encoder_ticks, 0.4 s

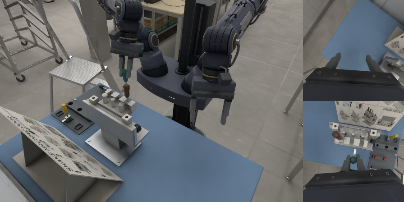R joints -6 34 53 83 -51 81 47, 470 15 268, 33 9 -94, 26 -96 0, 18. L joints -12 10 -18 83 -26 68 28, 496 367 266, 29 17 -94, 50 -86 0, 80. Torso joints 499. Base. Camera 941 491 710, -60 -45 -66, -60 80 0
1977,2430,2648,2991,1467,2965,2578,18,1911,2164,1845,2990,1751,2821,2365,80,499,0,0,2048

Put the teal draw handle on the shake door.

1929,2490,2618,2911,1439,2977,2564,0,1911,2163,1845,2990,1751,2821,2364,80,499,0,0,2048
